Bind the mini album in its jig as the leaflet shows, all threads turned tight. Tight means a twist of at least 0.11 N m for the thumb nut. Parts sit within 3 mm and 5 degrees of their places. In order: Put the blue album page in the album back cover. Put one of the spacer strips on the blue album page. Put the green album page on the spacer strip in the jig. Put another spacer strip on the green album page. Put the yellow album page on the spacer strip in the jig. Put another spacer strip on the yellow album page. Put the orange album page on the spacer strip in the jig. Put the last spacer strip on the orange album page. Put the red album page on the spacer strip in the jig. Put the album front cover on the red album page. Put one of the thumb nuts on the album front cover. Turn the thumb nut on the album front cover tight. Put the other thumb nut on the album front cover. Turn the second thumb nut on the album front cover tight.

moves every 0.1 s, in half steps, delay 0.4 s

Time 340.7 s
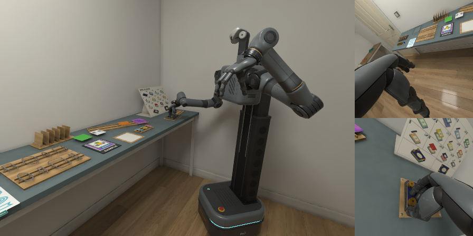C516 R493606644500600501437499578028t517526623i526572625m506569624r487540566e594571651 L554521422499600500597500525096t517513622i529394623m506393625r482393621e642535438

R500498500499464501500
R500498500499488501500
hold
hold
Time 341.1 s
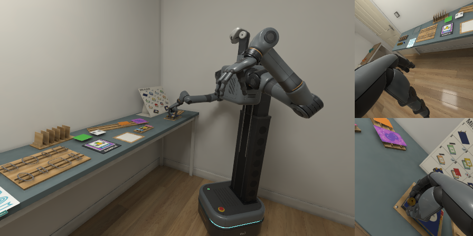C516 R493606645501600501403500525026t517526623i525568624m506568624r487540566e603556665 L554521422499600500597501525096t517513622i529394623m506393625r482393621e642535438

R500502500t500504500i499494500m500495500
R500504500
R500506500t500504500i499494500m500495500
Rt500504500i500499500m500495500
